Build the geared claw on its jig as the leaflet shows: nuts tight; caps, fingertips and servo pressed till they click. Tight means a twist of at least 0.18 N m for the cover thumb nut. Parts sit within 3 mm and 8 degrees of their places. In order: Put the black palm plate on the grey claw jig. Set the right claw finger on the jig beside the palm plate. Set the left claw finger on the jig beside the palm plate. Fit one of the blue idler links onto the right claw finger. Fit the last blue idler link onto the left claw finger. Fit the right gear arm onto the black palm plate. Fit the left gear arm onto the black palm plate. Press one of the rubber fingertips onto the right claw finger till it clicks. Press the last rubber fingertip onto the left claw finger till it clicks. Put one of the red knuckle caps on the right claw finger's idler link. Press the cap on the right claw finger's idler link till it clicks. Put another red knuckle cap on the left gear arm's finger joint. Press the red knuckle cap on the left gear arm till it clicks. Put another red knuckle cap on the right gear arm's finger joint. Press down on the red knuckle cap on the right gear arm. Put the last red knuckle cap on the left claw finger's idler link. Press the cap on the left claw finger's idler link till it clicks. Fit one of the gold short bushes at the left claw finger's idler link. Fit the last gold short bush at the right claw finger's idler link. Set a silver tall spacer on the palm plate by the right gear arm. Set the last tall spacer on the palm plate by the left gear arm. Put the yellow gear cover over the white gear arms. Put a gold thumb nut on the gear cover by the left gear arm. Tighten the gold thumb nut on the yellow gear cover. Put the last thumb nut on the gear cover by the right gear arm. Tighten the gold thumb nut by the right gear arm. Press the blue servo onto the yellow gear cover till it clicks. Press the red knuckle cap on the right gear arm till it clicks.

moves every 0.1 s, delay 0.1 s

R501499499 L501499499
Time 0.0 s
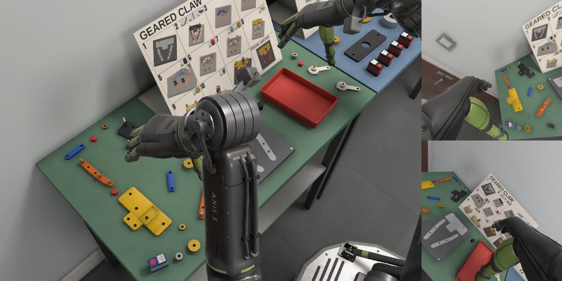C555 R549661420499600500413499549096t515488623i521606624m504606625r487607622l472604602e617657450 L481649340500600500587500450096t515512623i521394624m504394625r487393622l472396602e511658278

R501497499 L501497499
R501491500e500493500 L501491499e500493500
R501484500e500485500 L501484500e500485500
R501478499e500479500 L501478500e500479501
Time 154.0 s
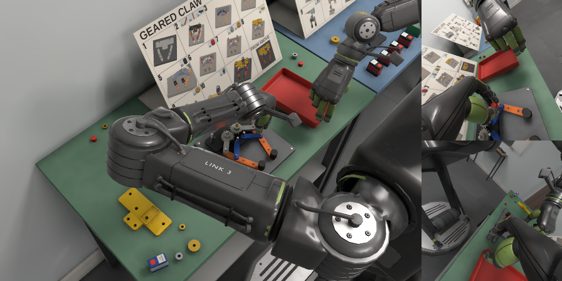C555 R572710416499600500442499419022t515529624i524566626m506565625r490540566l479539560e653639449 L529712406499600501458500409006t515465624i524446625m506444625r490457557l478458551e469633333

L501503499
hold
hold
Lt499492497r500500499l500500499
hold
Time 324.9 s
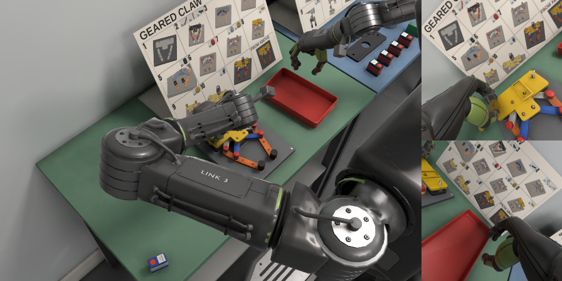C555 R563710456500600500413499550036t515521624i523572626m507572625r490540566l479539560e657638447 L497712401499600500557500418018t515471624i524437625m505438625r490458557l478458551e467633328

L502501499500539498500
L502501499500536498500
L502501499500534499500e501486497
L502500499501528499500e502491501
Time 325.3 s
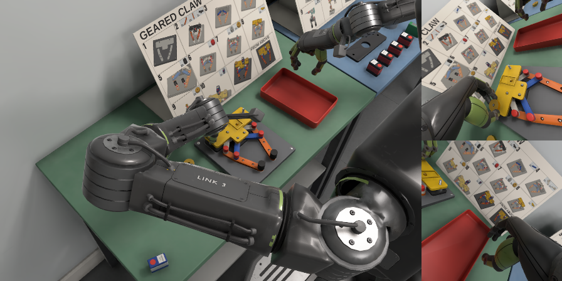C555 R563710456500600500413500549036t515521624i523572626m507572625r490540566l479539560e657637447 L497713401499600499495499400018t514471624i524437625m505438625r490458556l478458551e465625320

L502500499501520499500
L502500499500516499500e507485513
L502500500499515499500e505490510
L502500500500515500500e499508501
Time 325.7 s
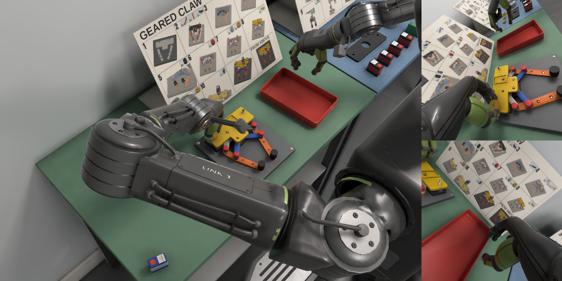C555 R563710456500600500413500550036t515521624i523572626m507572625r490540566l479539560e657637447 L497713401500600500470500404018t514471624i524437625m505438625r490458556l478458551e467620321

L502500500500517500500
L502500500500518499500e491538486
L502501500500520499500m501507498r500499500
L502501500499527499500
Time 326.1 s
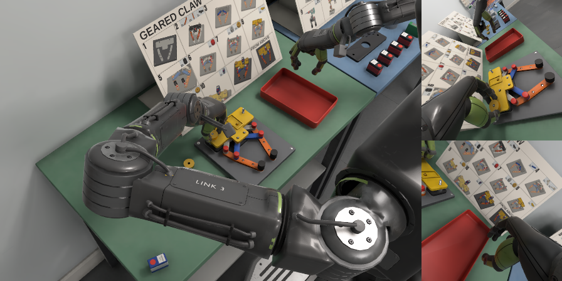C555 R563710456500600500413499549036t515521624i523572626m507572625r490540566l479539560e657637447 L497713401499600501443500418019t515472624i524437625m506438625r490457556l478458551e464632317

L503501499499534499500
L503501499500539499500
L503501499499542499500
L503500498499544499500e513513534
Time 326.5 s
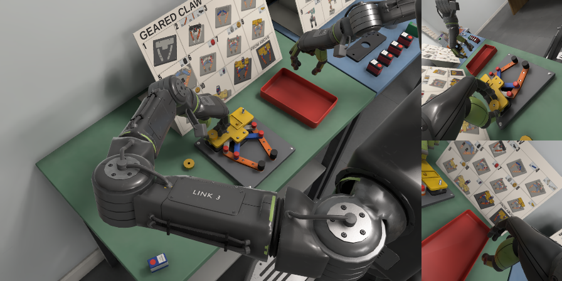C555 R563710456500600500413500550036t515521624i523572626m507572625r490540566l479539560e657637447 L497713401499600501411499454019t515472624i524437625m506438625r490457556l478458551e465641321

L503500498499546499500
L503500498499546499500e520505541
L503500497499546499500
L502500497499546499500
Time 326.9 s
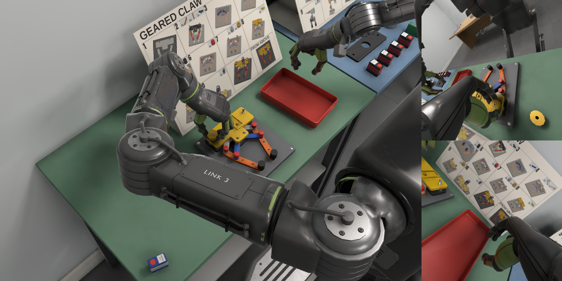C555 R563710456500600500413500550036t515521624i523572626m507572625r490540566l479539560e657637447 L498713401499600501402499520019t515472624i524437625m506438625r490457556l478458551e471645336

L502500497498546500500e526498537
L502500497499546500500e525491534
L501500497499543500500
L501500497499536500500
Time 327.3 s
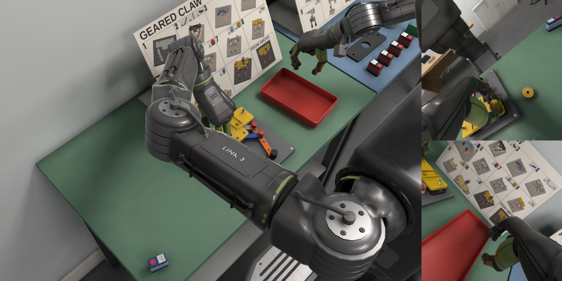C555 R563710456500600500413500550036t515521624i523572626m507572625r490540566l479539560e657637447 L498713401500600501437499578019t515472624i524437625m506438625r490457556l478458551e481643350

L501499497498527500500
L501499497498514500500
hold
hold
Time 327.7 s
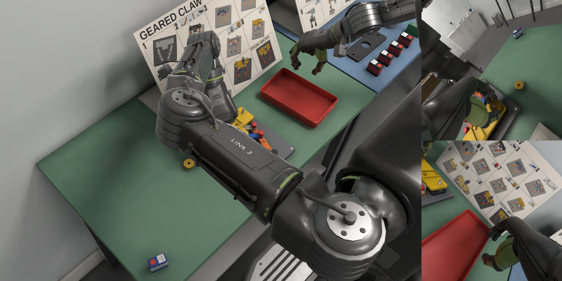C555 R563710456500600500413500550036t515521624i523572626m507572625r490540566l479539560e657637447 L498713401500600500465500594019t515472624i524437625m506438625r490457556l478458551e485643355

Lt500488497i499506499m500504499
L501499498500498500500t500498500i500501500m500501500
L501498498500487500500t500502500i500498500m500498500
L501498497499475501500t500504500i500496500m500496500e493501492
L501499498499465500500t500505500i500494500m500492500r500501501l500501501
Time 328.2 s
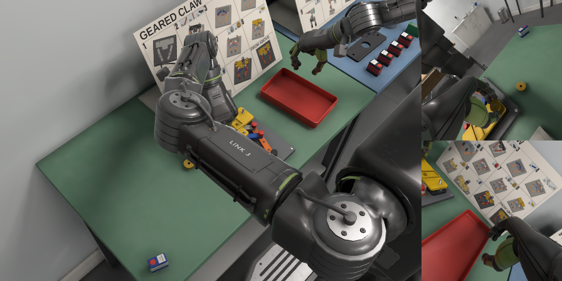C555 R563710456500600500413500549036t515521624i523572626m507572625r490540566l479539560e657637447 L498713400500600500448500585024t514475625i524435625m506436625r490457556l478458551e483643353

L501499499500458500500i500495500r500500503
L501499499500456500500m500496500r500502506l500501504e480502474
L502498499500455500500t500499500r500501503l501501503
L501498499501455500500r500503504l501501506e477498465
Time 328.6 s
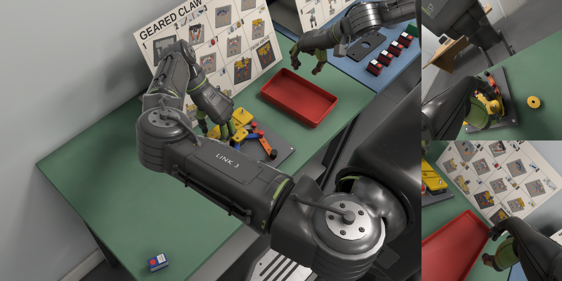C555 R563710456500600500413500549036t515521624i523572626m507572625r490540566l479539560e657637447 L498712401499600500407500536033t515478625i524430625m506430625r490459561l478460554e475644342

L501499499501455500500r500502504
L501499499500455500500l500500504e481495462
L501499500500455499500
L500498500501456500500r500499501e487488467
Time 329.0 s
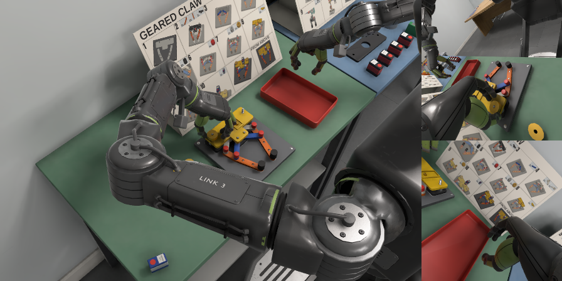C555 R563710456500600500413500550036t515521624i523572626m507572625r490540566l479539560e657638447 L498713401500600499405499468032t514477625i524430625m506430625r490461565l478461559e467642326

Re498497501 L500498499501457500500r500499501
L500499499501461500500
L500498500501465500500
L501499499500472500500t501499499
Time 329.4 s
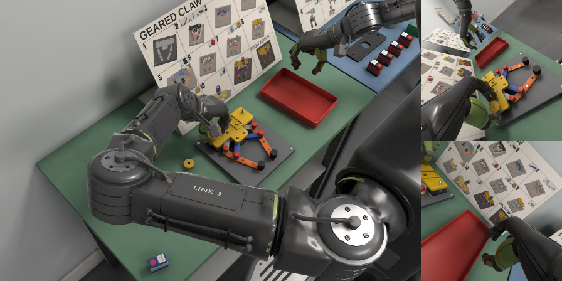C555 R563710456500600500413500550036t515521624i523572626m507572625r490540566l479539560e657637447 L498713401500600500440499420032t514477625i524430625m506430625r490460566l478460559e464632318

L501498499500479500500
L499499499500483500500
L499499499500484500500e509473513
L501499498500485500500t500500501e504489505
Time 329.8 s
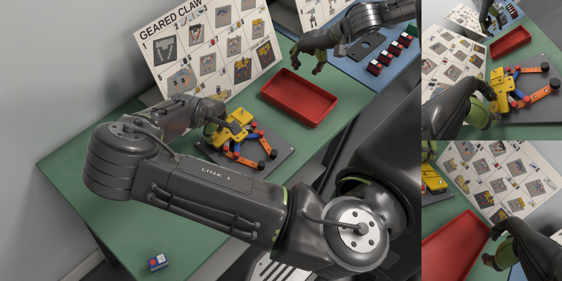C555 R563710456500600500413500550036t515521624i523572626m507572625r490540566l479539560e657637447 L498713401500600500462500408032t515476624i524430625m506430625r490460566l478460559e466622321

L502499498500485499500
L500499499500485500500
L499499499500482501500
L499499500500475500500
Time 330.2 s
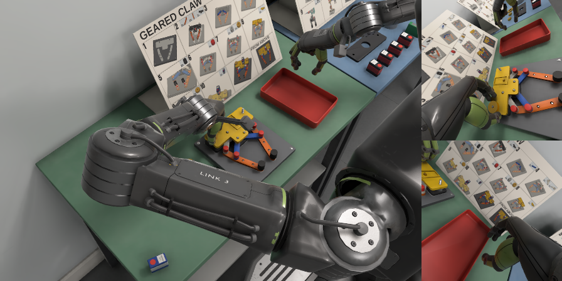C555 R563710456500600500413500550036t515521624i523572626m507572625r490540566l479539560e657638447 L498712401500600499484499401032t515477625i524430625m506430625r490460566l478460559e466623320

L499499500500469500500
L499499500500465501500
L499499499500462501500e504517515
L499499499500459501500
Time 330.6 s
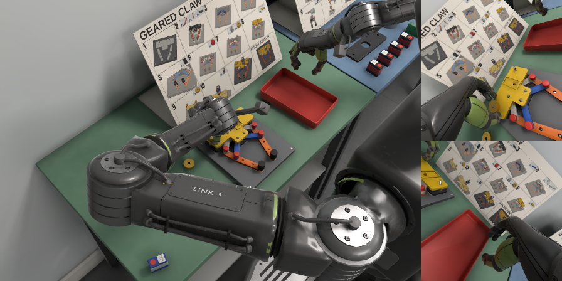C555 R563710456500600500413500549036t515521624i523572626m507572625r490540566l479539560e657638447 L497712401500600500533500405032t515477625i524430625m506430625r490460566l478460559e464635318

L500499499500457501500e511513531
L500500498500455501500
L499500498499455501500e517512536
L500500498499455500500e519508536
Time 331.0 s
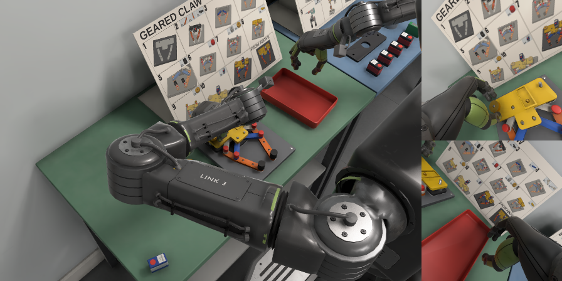C555 R563710456500600500413500549036t515521624i523572626m507572625r490540566l479539560e657637447 L497712401500600501588500453032t515477625i524430625m506430625r490460566l478460559e470642334

L500499498499455501500
L500500498499455501500e520509530
L500500498499458500500e518501526
L501499498499464500500
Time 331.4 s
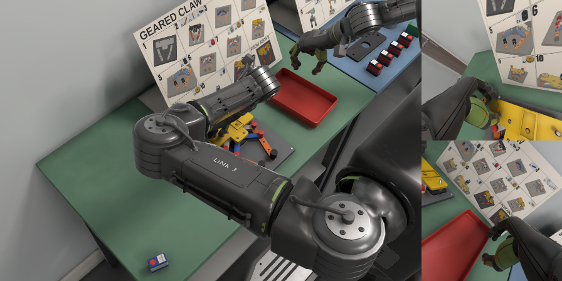C555 R563710456500600500413500549036t515521624i523572626m507572625r490540566l479539560e657637447 L497712401500600500598500518032t515477625i524430625m506430625r490460566l478460559e478645346

L501499498499475501500
L500500498500489500500
L500499499500497500500
hold
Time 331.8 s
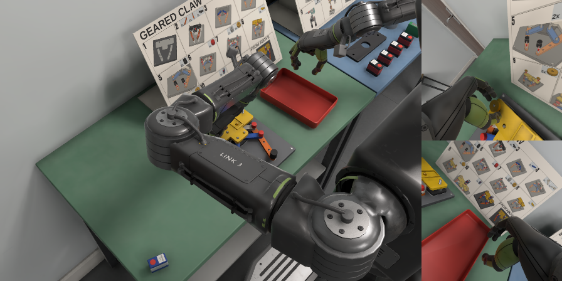C555 R563710456500600500413500550036t515521624i523572626m507572625r490540566l479539560e657637447 L497712400500600500591500540032t515477625i524430625m506430625r490460566l478460559e480648349

L500499499
Lt500494500i500505500m500505500
hold
Lt500494500i500505500m500505500
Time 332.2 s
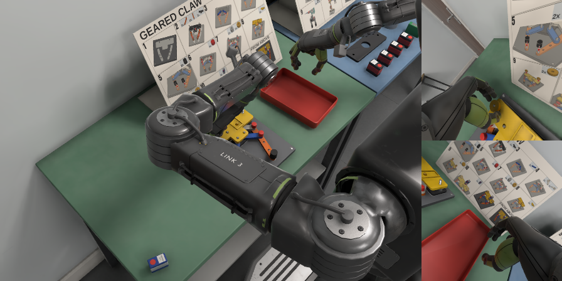C555 R563710456500600500413500549036t515521624i523572626m507572625r490540566l479539560e657637447 L497712401500600500592500540025t515473625i524434625m506433626r490460566l478460559e481648349

Lt500499499i500505500m500506500
Li500505500m500506500
Lt500494499i499501500m500502499
Lt501485497i499503499m500503498r500500498l501500499
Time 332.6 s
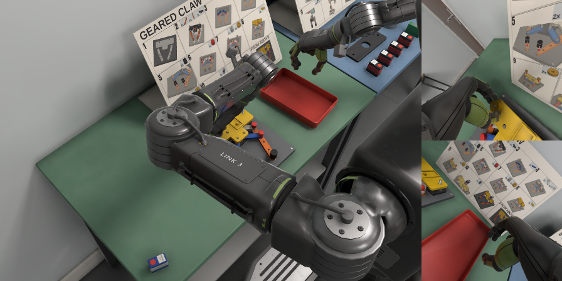C555 R563710456500600500413500550036t515521624i523572626m507572625r490540566l479539560e657637447 L497712400500600499592500540022t515474625i524437626m506437626r490460566l478460559e480648349

Lt502477493i498506497m499506496r500500497l501500497
Lt502477493i498509497m499509496
Li498510497r500500497l501500498
L499499498500506500500m500509496r500500497l500500498
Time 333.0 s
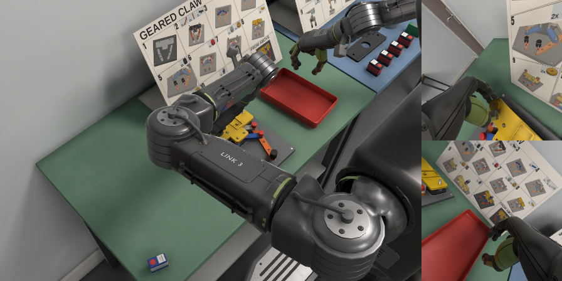C555 R563710456500600500413500550036t515521624i523572626m507572625r490540566l479539560e657637447 L497712401500600500592500540019t515470624i523436625m506436625r490460562l479460556e481648349

L500500499500517500500l500500498e495491496
L500500499501529500500r500500497l500500498
L500500499501538499500
L501501499500543499500i499511497r500499497l500499498e484485479
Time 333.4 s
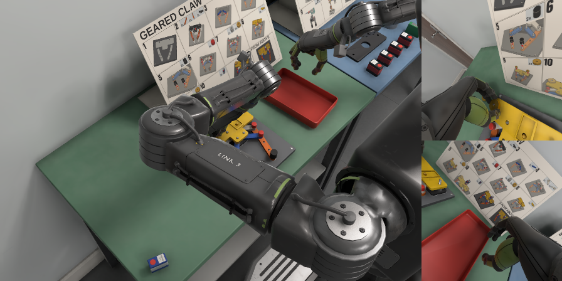C555 R563710456500600500413500549036t515521624i523572626m507572625r490540566l479539560e657637447 L497713401500600500600500501019t516470624i523436625m506437625r490460559l479460554e476643344

L501501499500545499500
L501501500500545499500e482484471
L502501499500545499500t500480494r499499499l500499498
L502501499500545499500e485488467
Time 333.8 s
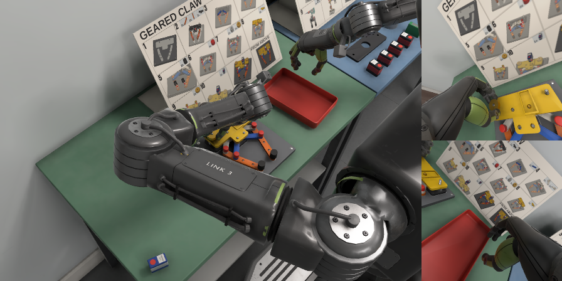C555 R563710456500600500413500549036t515521624i523572626m507572625r490540566l479539560e656637447 L497713401500600500583500444018t516470624i524437625m506436625r490459557l479459552e471638336

L502501499500545499500
L502501499501543499500t501480493r500498499e491486473
L502501499501539498500
L502501499500536498500
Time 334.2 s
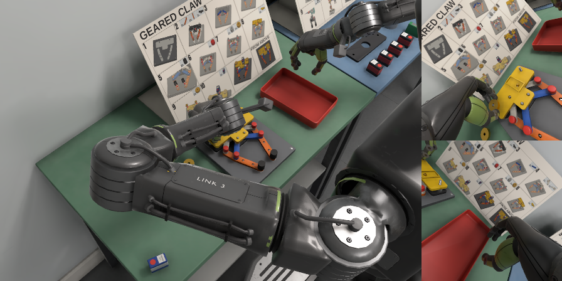C555 R563710456500600500413499550036t515521624i523572626m507572625r490540566l479539560e657637447 L497713401499600500531500405018t514470624i524437625m506436625r490457556l478458551e465631322

L503501499500534499500e500486495
L503501499500529499500e501491499
L502500499500522499500t504479493i498508497e503490505
L502501499500517499500
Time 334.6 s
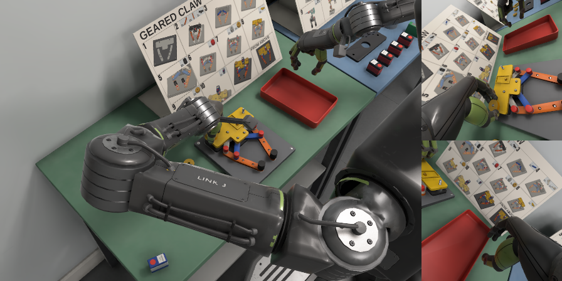C555 R563710456500600500413500550036t515521624i523572626m507572625r490540566l479539560e657638447 L498713401499600500484500401018t513470624i524438625m506436625r490457556l478458551e465625319

L502501499500515499500e507483513
L502500500500515499500e503497507
L502500501500515499500
L503500500500516499500e491534487
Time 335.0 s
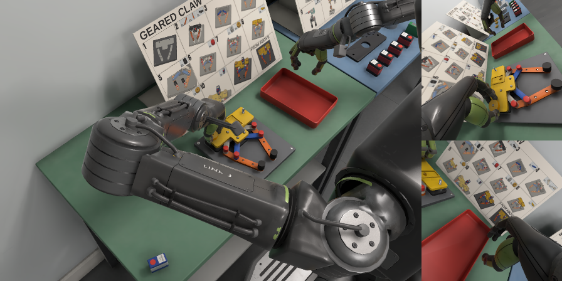C555 R563710456500600500413500550036t515521624i523572626m507572625r490540566l479539560e657637447 L498713401499600500460500408018t514471624i524438625m506437624r490457556l478458551e467620322

L503501500500518499500
L503501500499523499500
L503501499499531499500
L503501499500537499500
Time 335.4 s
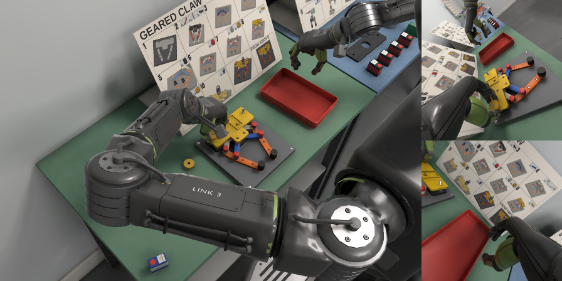C555 R563710456500600500413500550036t515521624i523572626m507572625r490540566l479539560e657637447 L498713401499600500428499430018t515471624i524438625m506437624r490457556l478458551e464637318

L504500499500541499500e508522524
L504500499499544498500e512514532
L503501498499545498500i498509497m500507498e515511537
L503500498499546499500
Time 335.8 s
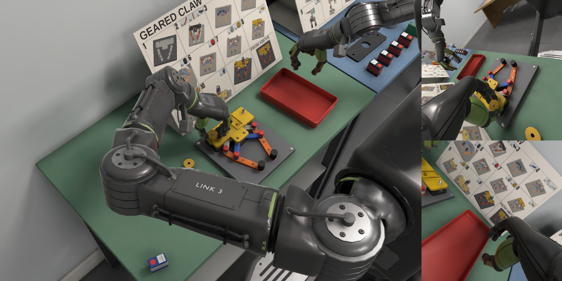C555 R563710456500600500413500550036t515521624i523572626m507572625r490540566l479539560e657637447 L497713401499600501402499479018t515471624i524438625m506437624r490457556l478458551e467643326

L503500498499546499500
L503500498499546499500e524503540
L503500498499546500500
L502500498498546500500e527497536
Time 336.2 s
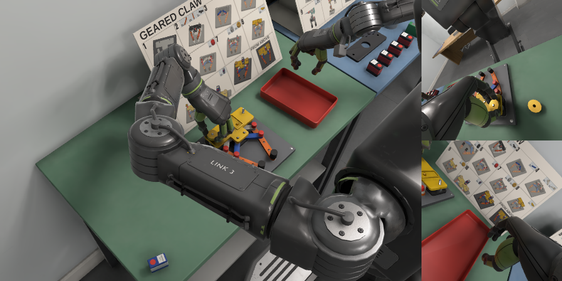C555 R563710456500600500413499550036t515521624i523572626m507572625r490540566l479539560e657638447 L498713401500600501411499546018t516471624i524438625m505437625r490457556l478458551e475645342

L502500497498544500500
L502500497499539500500e519494522
L501500497499532499500
L501500497499519500500
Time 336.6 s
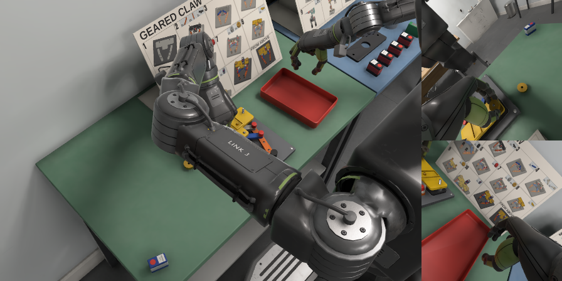C555 R563710457500600500413500549036t515521624i523572626m507572625r490540566l479539560e657637447 L498713401500600501455499589018t516471624i524437625m505437625r490457556l478458551e484642354

Lt500478493
hold
hold
L502499498t500485496i499507498m501505499
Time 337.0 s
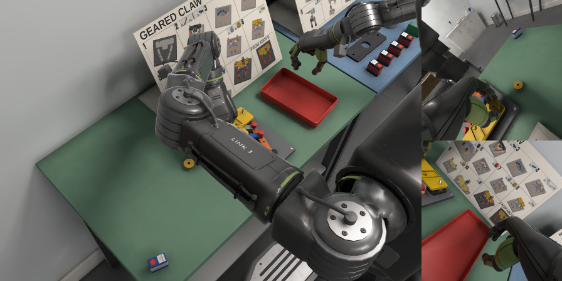C555 R563710456500600500413500549036t515521624i523572626m507572625r490540566l479539560e657637447 L498713401500600501465499594018t515471624i524438625m505437625r490457556l478458551e485642355

L502498498499498500500t500496499i500502499m500502499
L502498497499487499500t500501500i500499500m500499500
L502498497499475499500t500503500i500497500m500497500
L502499498500465500500t501504500i500494500m500494500e487504485
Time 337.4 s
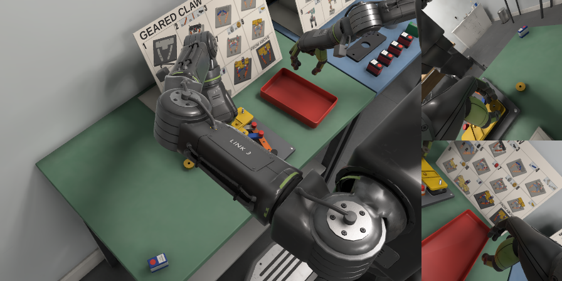C555 R563710456500600500413500549036t515521624i523572626m507572625r490540566l479539560e657637447 L498713400500600500448500586023t515475625i524436625m505436625r490457556l478458551e483643353

L502499498500457501500t501503499i500494500m500494500r500501502l500501501
L502498499500454500500t501502499r500502506l500502505e479501474
L502499499500453499500m501498500r500501504l500501504
L501499500500453500500t500499500r500501506l501501506e478498465
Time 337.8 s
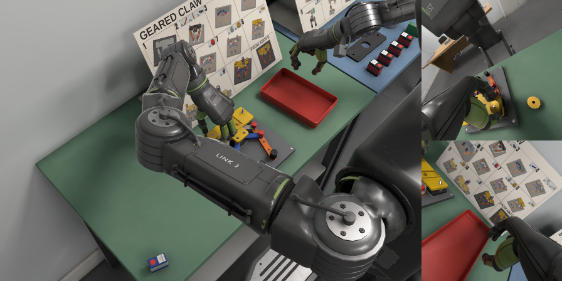C555 R563710456500600500413499549036t515521624i523572626m507572625r490540566l479539560e657637447 L499713400499600500406499535033t516478624i524430625m506430625r490459560l478460555e475644342

L501499500500453500500r500501505
L501498500500453500500l501501504e481494461
L501498500501453499500
L501498500501454499500r500500501e487487467
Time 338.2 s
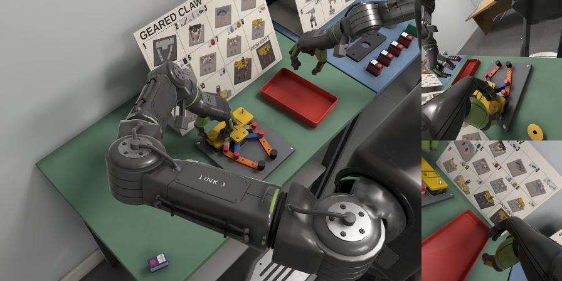C555 R563710456500600500413500550036t515521624i523572626m507572625r490540566l479539560e657637447 L498713401499600499403499475032t515477624i524430625m506430625r490460565l479461559e468642330

L500498500501456500500
L500498500500460500500t499499500e496472486
L500498500500465500500
L500498500501472500500
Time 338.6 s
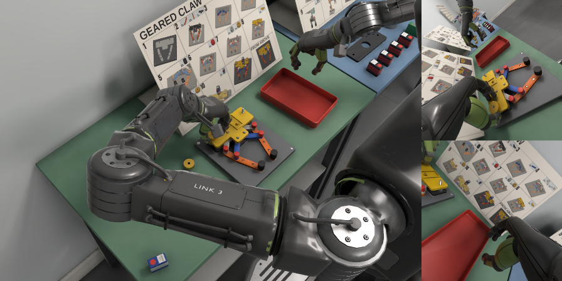C555 R563710456500600500413499550036t515521624i523572626m507572625r490540566l479539560e657638447 L498713401499600499437499422032t515477624i524430625m506430625r490460566l479461560e464633319

L501498500501479500500
L500498499500483500500e518456526
L499498498500489499500t501500500
hold
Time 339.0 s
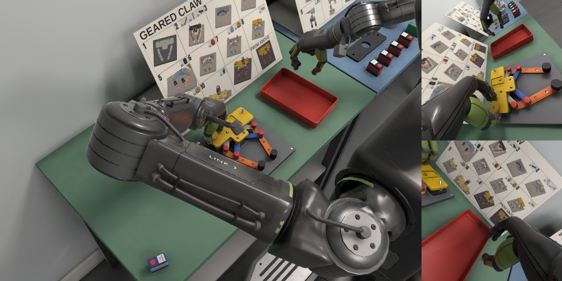C555 R563710456500600500413499549036t515521624i523572626m507572625r490540566l479539560e657637447 L498712402500600500464500407032t514477624i524430625m506430625r490460566l479461560e470613327

L500500498500499500500
hold
hold
hold
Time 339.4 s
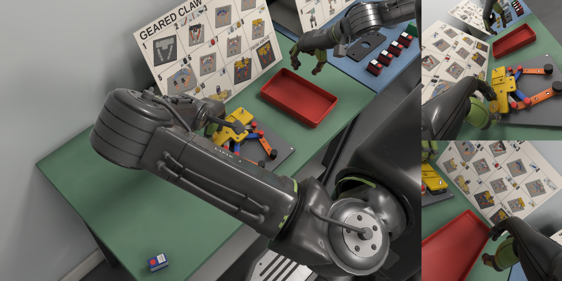C555 R563710456500600500413500549036t515521624i523572626m507572625r490540566l479539560e657637447 L498713401500600500465500406032t515477624i524430625m506430625r490460566l479461560e471612328

hold
Lt500495500i500504500m500504500
hold
Li500504500m500504500e498502497
Lt500501500i500504500m500504500
Li500504500m500504500
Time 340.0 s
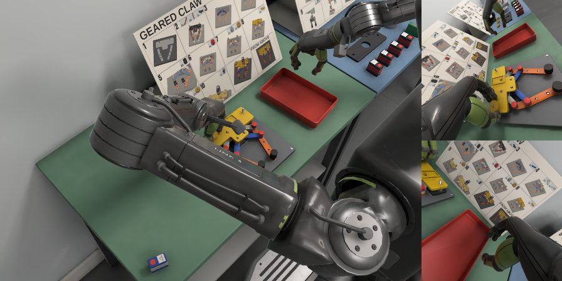C555 R563710456500600500413500549036t515521624i523572626m507572625r490540566l479539560e657637447 L498713401500600500465500406025t515474625i524434625m506434625r490460566l479461560e470613327

Li500504500m500505500
Li500504500m500499500
Li500504500
Li500504500
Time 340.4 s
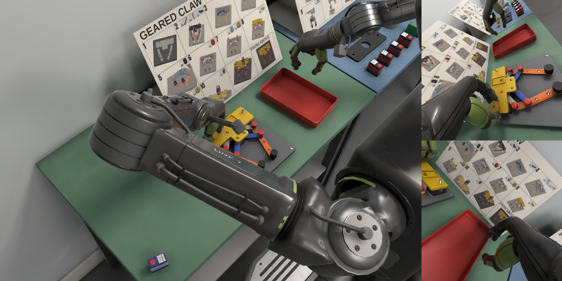C555 R563710456500600500413500550036t515521624i523572626m507572625r490540566l479539560e657637447 L498713401500600500465500406023t515476625i524439625m506436625r490460566l479461560e471613327

Lt500496500i499501500m500502500
Lt501490498i499503499m500505499r500500498l500499498
Lt501489497m500506498r500500497l501500497
Li499505498l501500497
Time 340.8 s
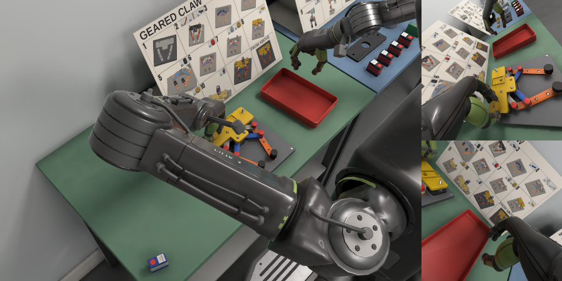C555 R563710456500600500413500550036t515521624i523572626m507572625r490540566l479539560e657637447 L498713401500600500465500406020t515473624i524440626m507436625r490459564l479461558e470613327

Lt501489498i499506498m499506498r500500497l501500497
L501500500500502500500t501487497m499507498r500500497
L501500500500508500500l500500498
L501500499500514500500t501485496r500500497l500500498
